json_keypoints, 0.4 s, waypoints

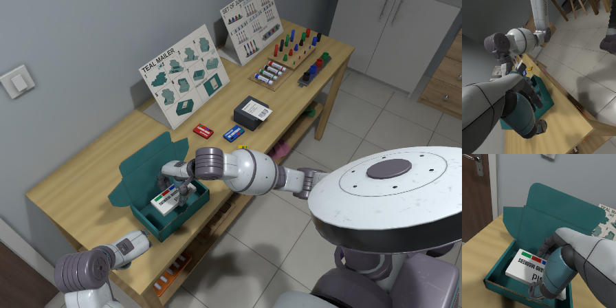R 671 -26 914, 3 22 -98, 99 -12 0, 66, tips 22 12 153, 30 99 154, 6 99 155. L 593 216 971, 34 -4 -94, 10 100 0, 30, tips 21 -33 153, 30 -83 154, 5 -83 154. Base. Camera 155 358 1920, 36 -50 -79, -80 -61 2
{"right": {"points": [667.5, -52.7, 1030.8, 628.1, -21.3, 913.7, 713.4, -31.6, 913.8], "thumb": [21.9, 12.5, 153.3], "index": [29.8, 98.5, 154.4], "middle": [5.9, 98.9, 154.5]}, "left": {"points": [551.5, 219.9, 1083.7, 595.4, 240.3, 971.1, 590.4, 190.8, 971.2], "thumb": [21.3, -33.1, 153.2], "index": [29.8, -83.0, 154.4], "middle": [5.4, -83.4, 154.3]}, "base": [0.0, 0.0, 0.000]}

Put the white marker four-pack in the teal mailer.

{"right": {"points": [678.3, -56.8, 979.6, 646.7, -27.2, 862.2, 717.4, -35.1, 862.7], "thumb": [22.5, 27.5, 152.2], "index": [29.7, 88.7, 153.4], "middle": [6.0, 92.4, 153.5]}, "left": {"points": [551.4, 220.2, 1083.6, 595.3, 240.5, 971.0, 590.3, 191.1, 971.1], "thumb": [20.9, -33.4, 153.0], "index": [30.1, -83.8, 154.6], "middle": [6.2, -84.0, 154.8]}, "base": [0.1, 0.1, 0.000]}
